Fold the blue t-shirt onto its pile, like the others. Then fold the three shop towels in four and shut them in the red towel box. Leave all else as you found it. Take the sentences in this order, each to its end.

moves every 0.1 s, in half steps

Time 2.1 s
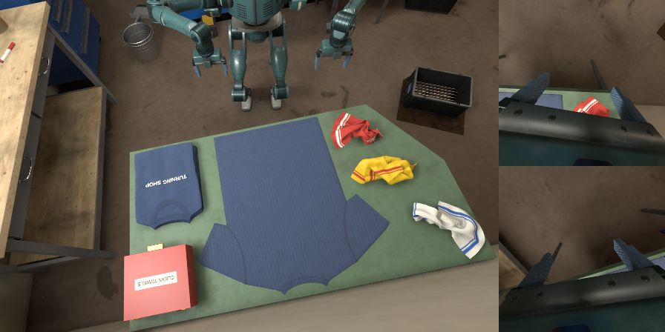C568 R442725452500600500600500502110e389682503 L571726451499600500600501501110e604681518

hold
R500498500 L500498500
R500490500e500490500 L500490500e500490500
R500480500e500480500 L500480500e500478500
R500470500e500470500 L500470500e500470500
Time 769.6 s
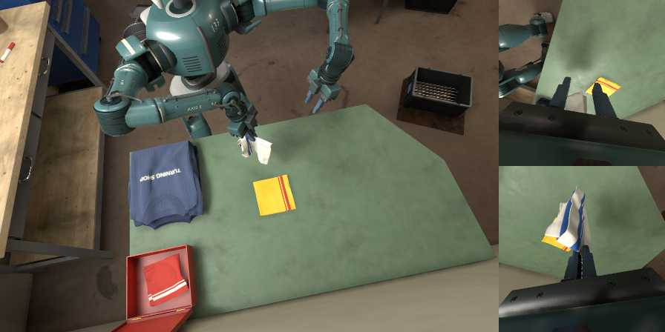C568 R486706358528595486546500589004e405633338 L541702384475596487546500411040e558653466

B497484509
B497487508
B498489506
B498492505
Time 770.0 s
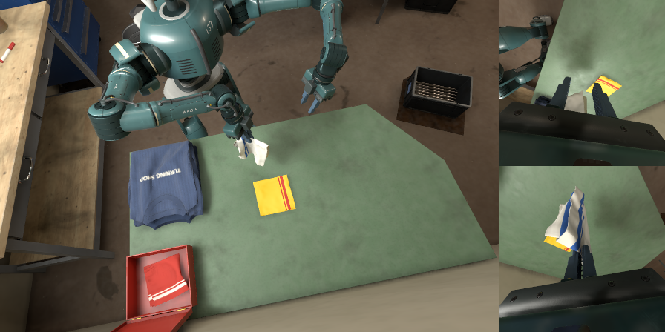C568 R483706356528595486543500590004e402633335 L537702384476596487549500413040e552653467

B499494503
B499497502
hold
hold
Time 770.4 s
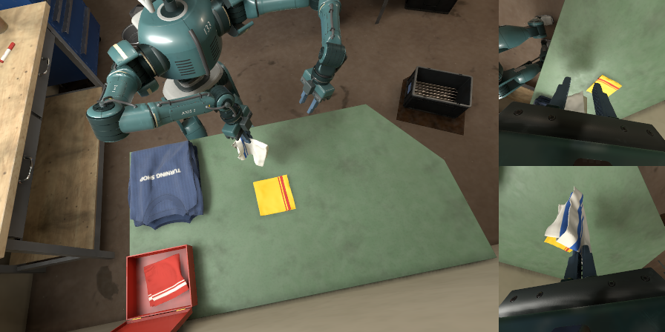C568 R482706356528595487543500590004e401633334 L536702385476596487549500413040e551653467

hold
hold
hold
hold
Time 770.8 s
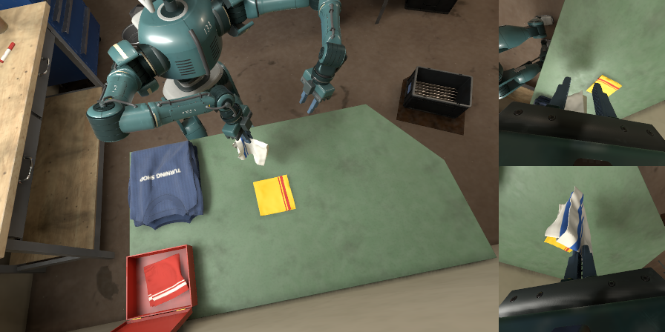C568 R482706356528595487543500590004e401633334 L536702385476596487549500413040e551653467

hold
hold
R500498500e498504502 L500498500e500504500
Re496508502 Le500508500
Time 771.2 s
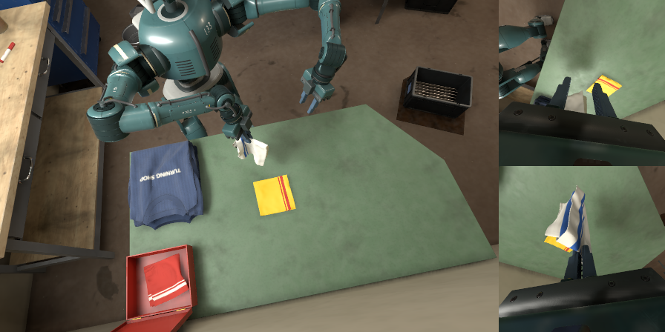C568 R482706356528595487543500590004e401633334 L536702385476596487549500413040e551653467

Re494510502 Le498512498
Re494512504 Le498514498
Re494516504 Le498516498
R500498500e492520504 Le498518498
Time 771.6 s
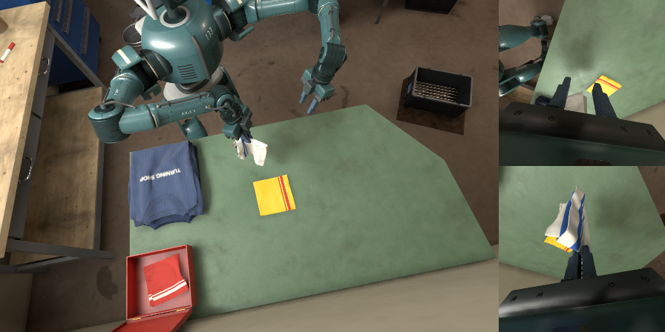C568 R482706356528595487543500590004e400636335 L536702385476596487549500413040e550656467

Re492522504 Le498520498
Re492524506 Le496522496
Re492526506 Le496524496
Re492526506 Le496526494
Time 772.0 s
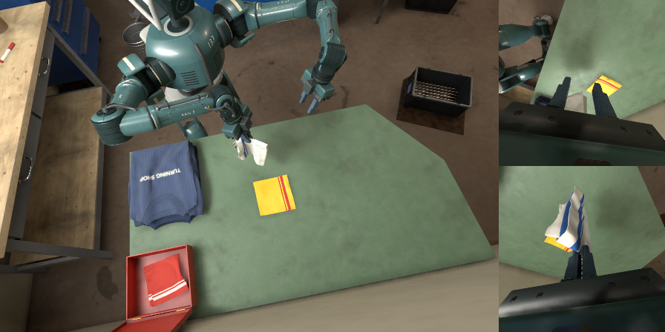C568 R482706356528595487543500590004e398641336 L536702385476596486549500413040e550661466

Re492524506 Le496524494
Re494526506 Le496522494
Re494526506 Le496522494
Re494526506 Le496522494
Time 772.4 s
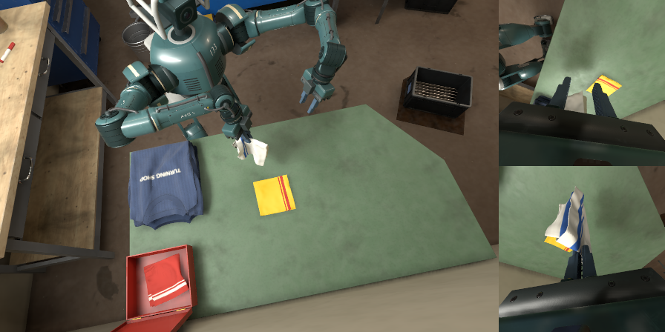C568 R482706356528595487543500590004e397647337 L536701385476596486549500413040e549667465

Re494526508 Le494522494
Re494528508 L500500500e494524492
Re496528508 Le494526492
R500500500e496524508 L500500500e494522494
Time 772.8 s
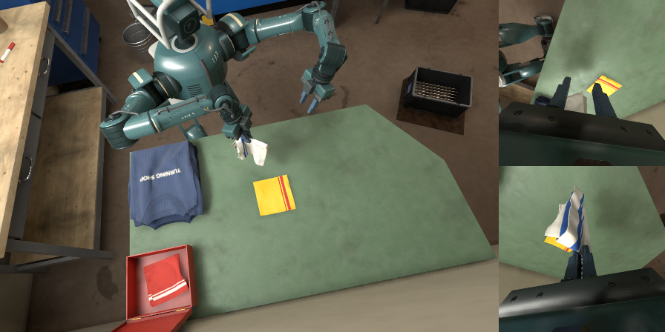C568 R482706356528595487543500590004e396653339 L536701385475596486549500413040e547672463

Re498520506 Le494516494
Re498516504 L500502500e496512496
Le498510498
R500502500
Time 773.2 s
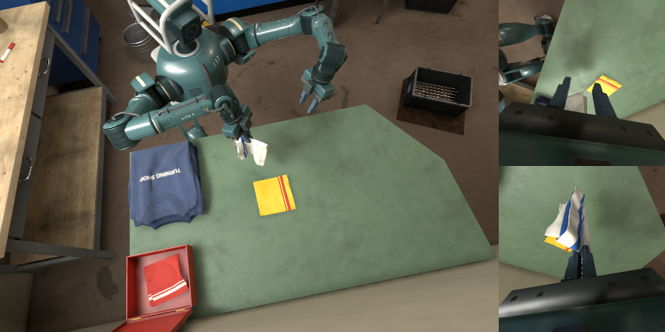C568 R482706356528595487543500590004e396657340 L536701385475596486549500413040e546675462

hold
hold
hold
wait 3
R488498486500504500500
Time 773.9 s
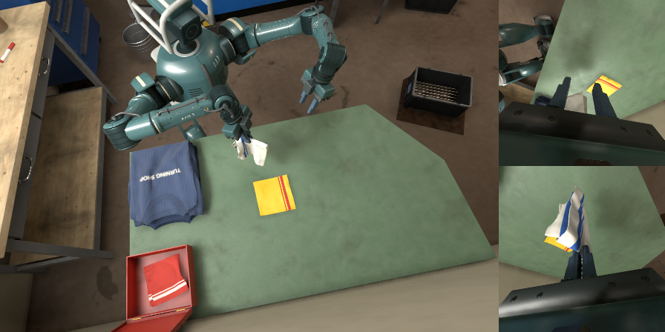C568 R482706356528595486543500590004e396657340 L536702385475596486549500413040e546675462

R473498471500508500500
R457496451500514500500
R447494437500518500500
R440494433500520500500
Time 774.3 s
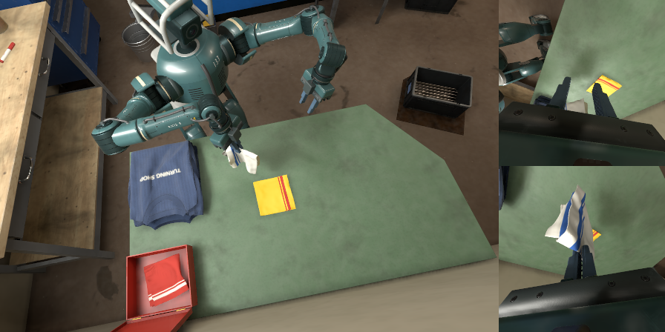C568 R472705345527595483553500585004e386659338 L536702385475596486549500413040e546675462

R438494433500520500500e436514497
R436494433498520500500e436514501
R437494435498520500500e440518499
R437496437500520500500e444518499
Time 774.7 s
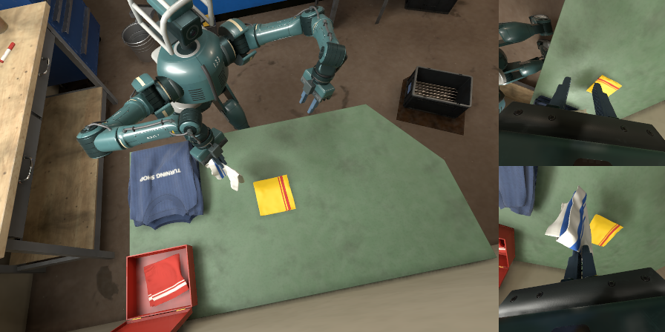C568 R458704331524595479565500576004e372663337 L536701385475596486549500413040e546675462

R437496435500520500500
R435496437498520500500
R435498439498522500500
R433500439500522500500
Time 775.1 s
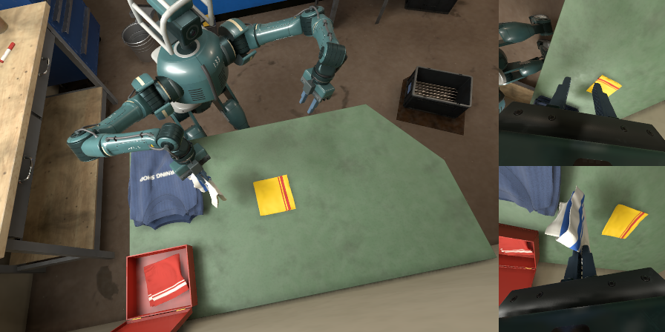C568 R446703319522595476575500566004e361668337 L536702385475596486549500413040e546675462

R433500439500520500500e456520507
R433500441498518500500e458518509
R433498441498516500500e462522509
R431500442498516500500e464524509
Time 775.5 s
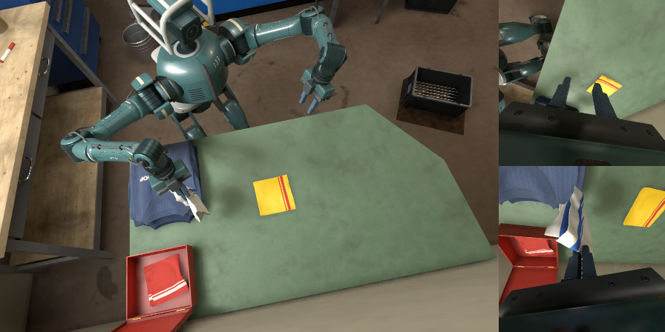C568 R431703306519594473583499555004e351673339 L536702385475596486549500413040e546675462

R431502444498516502500 L500500500
R431500446498516500500
R429500446498516500500
R429500446498516500500
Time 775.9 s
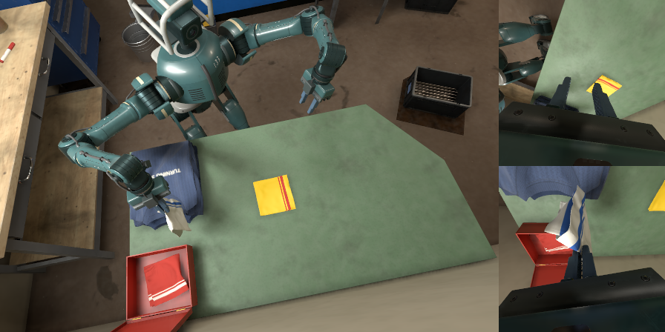C568 R415703293515594470589500545004e344679341 L536702385475596486549500413040e546675462

R429502446498516500500
R427502446498516500500
R427502448498516500500e480514510
R427502450498516500500e484506510
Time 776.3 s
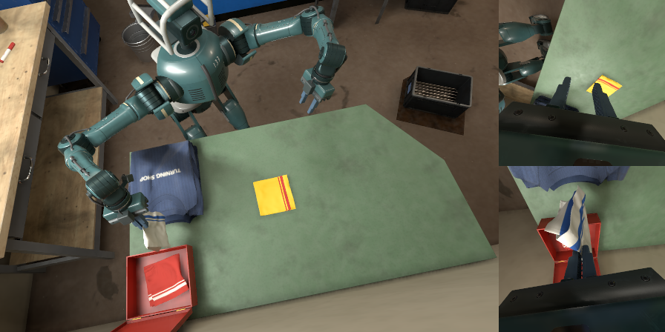C568 R398704280512594467595500532004e340683343 L536702385475596486549500413040e546675462

R427502450496516500500
R425504450496518500500
R429504452498516500500
R443502463498512500500
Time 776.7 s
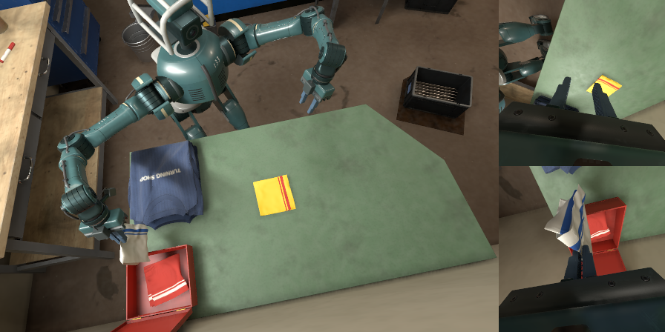C568 R383704270509593464598499522004e338685344 L536702385475596486549500413040e546675462

R461502475498508500500
R480502488
R494500496500502502500
hold
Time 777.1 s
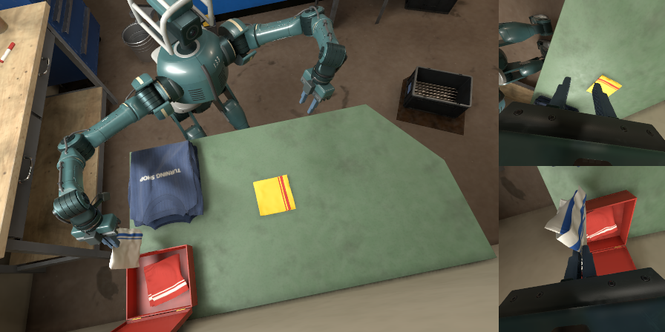C568 R378704267507593463598500518004e337686344 L536702385475596486549500413040e546675462

hold
hold
hold
hold
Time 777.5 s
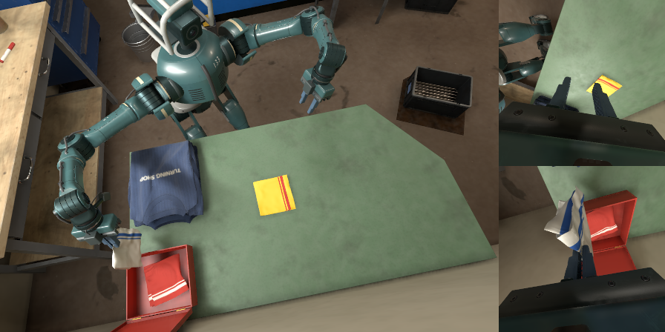C568 R378704267507593463598500518004e337686344 L536702385475596486549500413040e546675462

hold
hold
hold
hold
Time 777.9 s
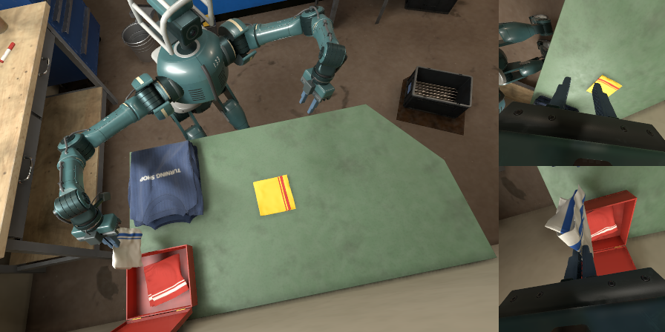C568 R378704267507593463598500518004e337686344 L536702385475596486549500413040e546675462

hold
hold
hold
hold
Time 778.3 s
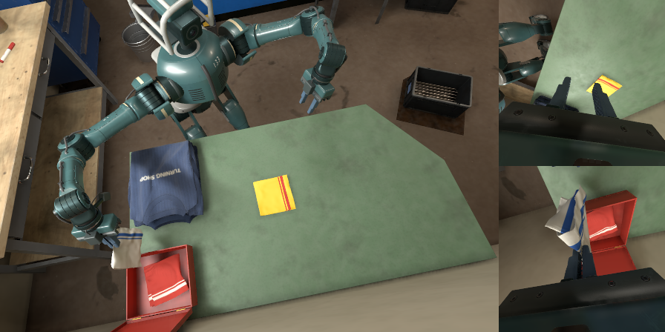C568 R378704267507593463598500518004e337686344 L536702385475596486549500413040e546675462

hold
hold
hold
hold
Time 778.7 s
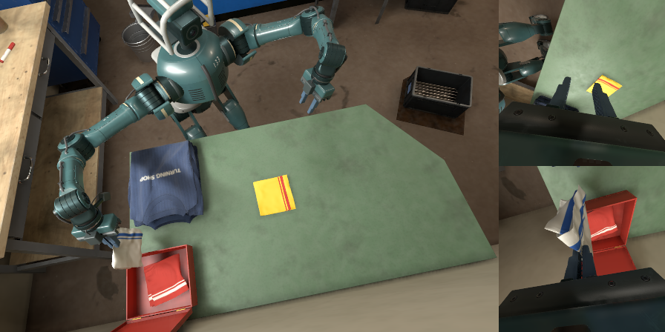C568 R378704267507593463598500518004e337686344 L536702385475596486549500413040e546675462

hold
hold
hold
R486500488
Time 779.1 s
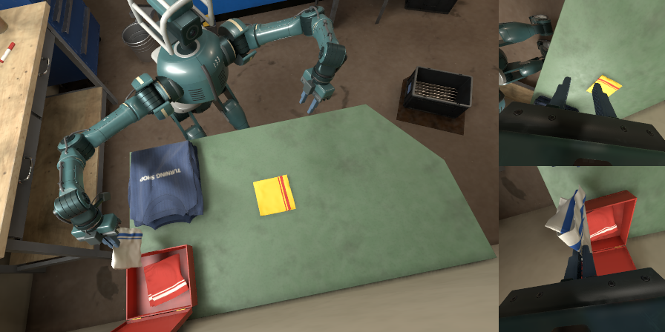C568 R378704267507593463598500518004e337686344 L536702385475596486549500413040e546675462

R469502475
R453506459498500500500
R443508447
R443512445496500500500
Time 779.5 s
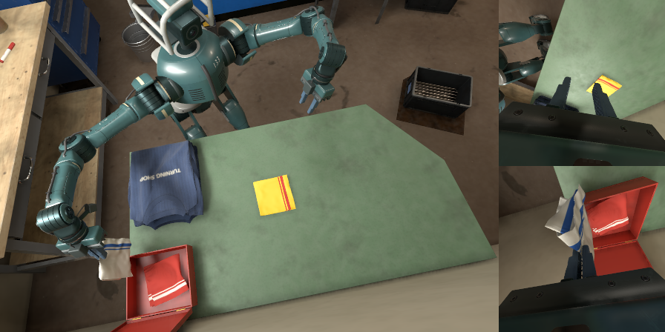C568 R367706257507592462598500518004e339685342 L536702385475596486549500413040e546675462

R449516451e516488492
R459516457496500500500
R469516463
R479526468
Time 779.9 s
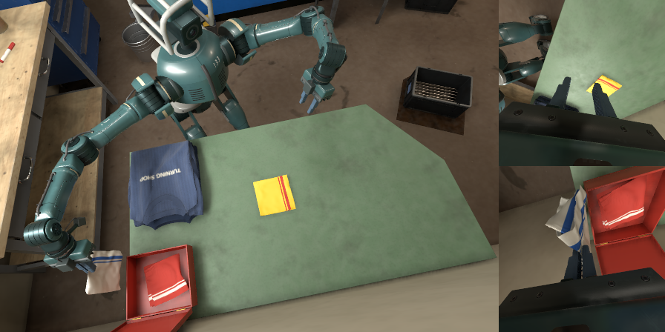C568 R359710248508592461598500518004e343683340 L536702385475596486549500413040e546675462

R487532472
R492538478
R494540480502500500500
R498540482
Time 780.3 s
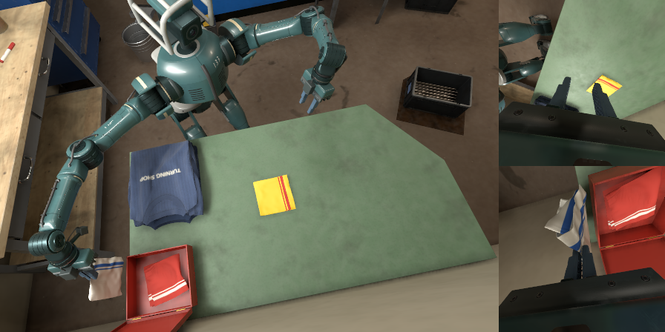C568 R357717243508592461598500518004e347685337 L536702385475596486549500413040e546675462

R504536484502500502500
R516530488504500502500
R528526491506500502500
R540522493506500502500
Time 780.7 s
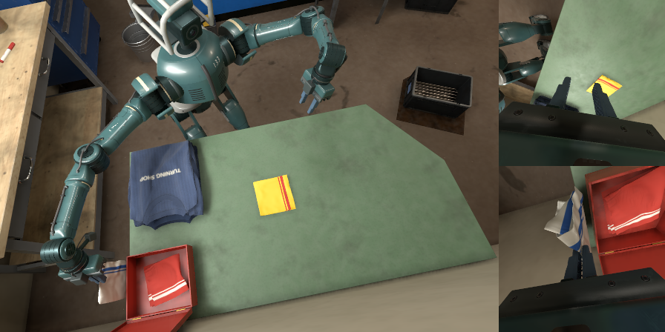C568 R362725240506593465598500518004e353686334 L536702385475596486549500413040e546675462

R544520495506500500500
R544520495506500500500
R542520497
R538520497504500502500
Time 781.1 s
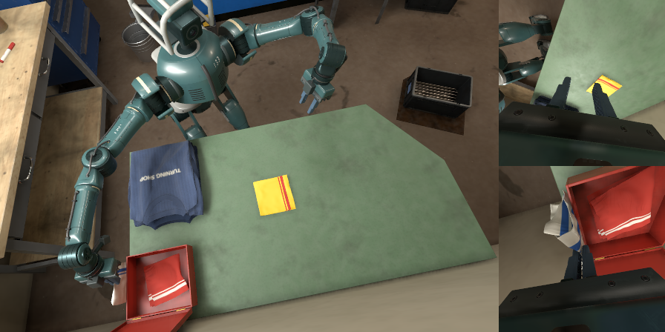C568 R370729239506594468598500518004e360687331 L536702385475596486549500413040e546675462

R534520497504500502500
R538518499504500500500
R536518499504500500500
R536516499504500500500
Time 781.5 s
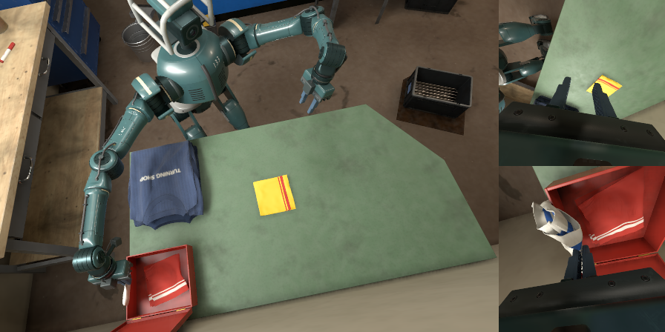C568 R378733239506596471598500518004e366689329 L536702385475596486549500413040e546675462

R536516501
R526512501502500500500
R516508502
R510504502
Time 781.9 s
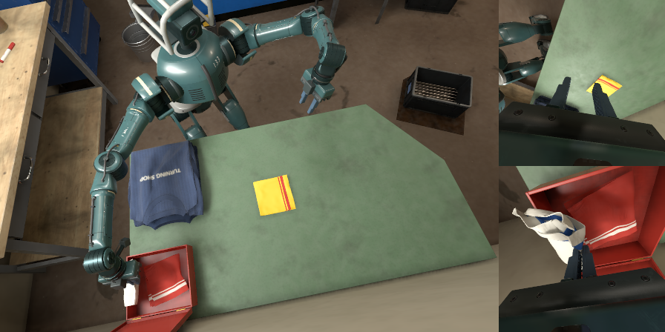C568 R384736239505596473598500518004e369690328 L536702385475596486549500413040e546675462

hold
hold
hold
hold
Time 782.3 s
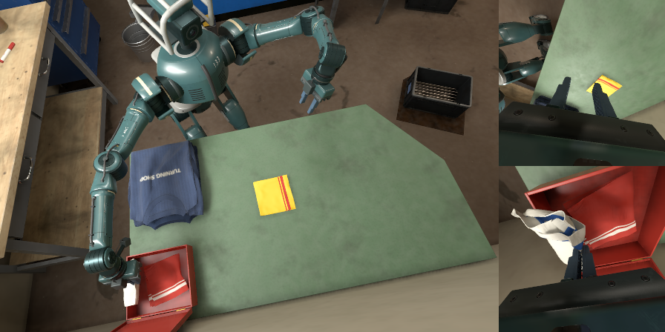C568 R384736239505596473598500518004e369690328 L536702385475596486549500413040e546675462

hold
hold
R506504500
R514510500
R522516502e508498496
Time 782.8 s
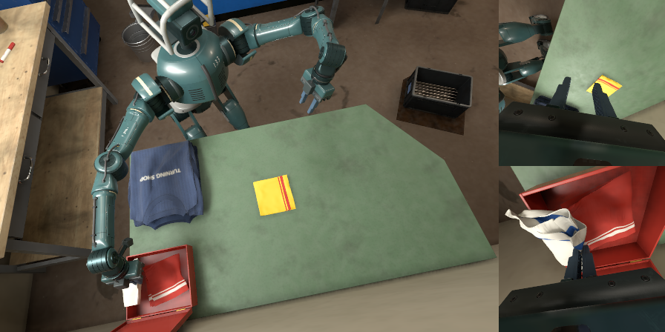C568 R386737239506596473598500518004e369690328 L536702385475596486549500413040e546675462

R526520501
R528522501
R528524503
R526522503
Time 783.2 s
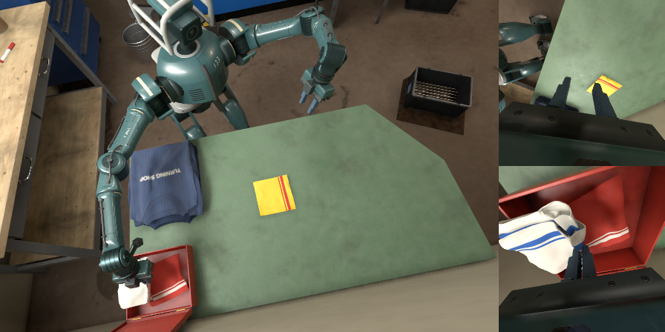C568 R392742240505596473598500518004e371691328 L536702385475596486549500413040e546676462

R526522501
R526524501
R524524501
R522522502
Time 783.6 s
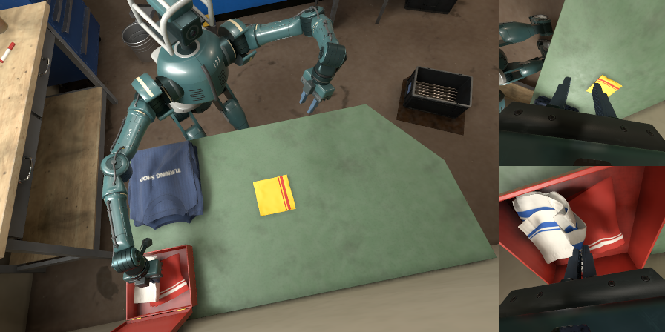C568 R398747240505596473598500518004e373693327 L536702385475596486549500413040e546676462

R522524504
R522524504
R522522502
R520520502
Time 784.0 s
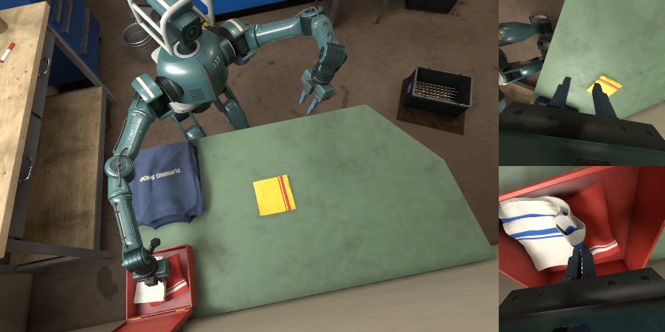C568 R403752241505596473598500518004e375695326 L536702385475596486549500413040e546676462

R520518502
R518518504502500500500
R518516504
R518514502502500500500
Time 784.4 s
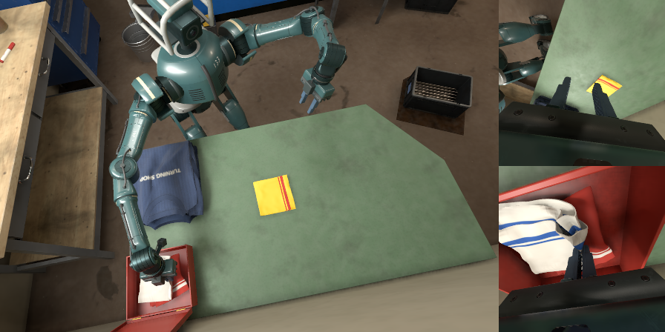C568 R406756241505596474598500518004e377697326 L536702385475596486549500413040e546676462

R516514502
R512510502
R508506502
hold
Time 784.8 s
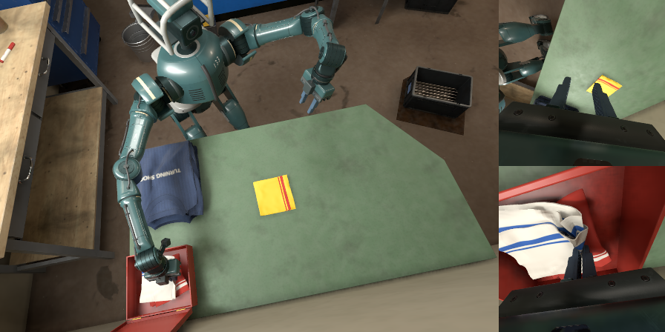C568 R409758242505596474598500518004e380698326 L536702385475596486549500413040e546676462

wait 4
R502500500
R504502500500500500506
hold
R506502502502500500511
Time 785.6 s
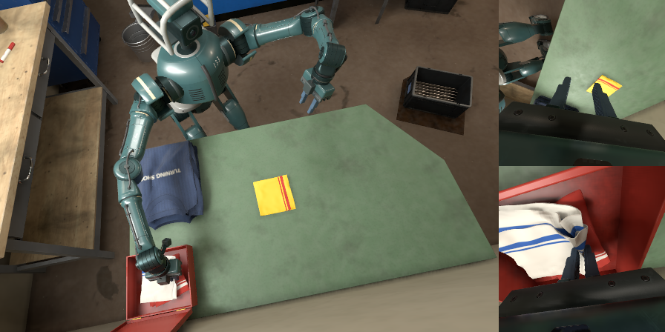C568 R410758242505596474598500518010e380698326 L536702385475596486549500413040e546676462

R506502502
R508502502500500500507
R508502500
R508500500
